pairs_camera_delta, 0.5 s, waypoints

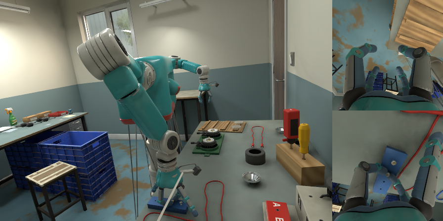R 21 297 654, 12 97 21, -73 24 -64, 7, tips 0 -10 111, 94 0 111, 0 10 111, -93 0 111. L 283 -70 1473, 12 97 22, 56 12 -82, 64, tips 0 39 123, 39 0 123, 0 -38 123, -39 0 123. Base. Camera 453, -13 -97 -23

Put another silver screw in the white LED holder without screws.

R: position x=+26 y=-43 z=+10 rotation rx=-0.5 ry=-3.7 rz=-0.8 grip=-2 thumb thumb_x=+0 thumb_y=+1 thumb_z=+0 index index_x=-1 index_y=+0 index_z=+1 middle middle_x=+0 middle_y=-1 middle_z=+0 ring ring_x=+2 ring_y=+0 ring_z=+2 | L: grip=+1 thumb thumb_x=+0 thumb_y=-1 thumb_z=+0 index index_x=+0 index_y=+0 index_z=+0 middle middle_x=+0 middle_y=+0 middle_z=+0 ring ring_x=-1 ring_y=+0 ring_z=+0 | base forward=+0 left=+0 turn_left=+0.0
